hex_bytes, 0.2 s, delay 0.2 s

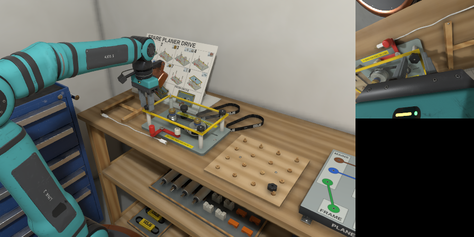R -141 511 963, 0 100 -1, -69 1 72, 39. Camera 612, -2 51 86, 100 5 0

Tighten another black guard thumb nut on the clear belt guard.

7FF8068008067FA2BFA4E
